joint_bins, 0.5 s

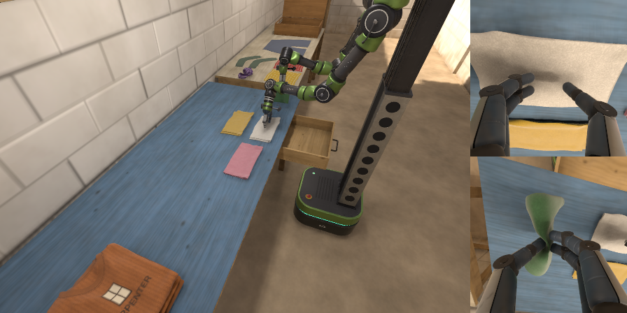R joints -14 9 99 -41 -101 -105, 524 -185 978, 0 0 -100, -30 95 0, 4, tips 0 -13 145, 12 9 146, -12 8 146. L joints -19 16 68 -38 -98 -71, 530 134 848, 0 0 -100, 0 100 0, 44, tips 0 31 146, 12 -30 147, -12 -30 146. Torso joints 751. Base. Camera 211 1416 1725, 29 -69 -67, -93 -38 -2

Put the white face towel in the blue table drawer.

128 128 128 128 128 128 0 128 128 128 128 128 128 128 128 128 128 131 110 129 140 137 90 128 128 128 128 128 128 128 128 128 128 128 128 128
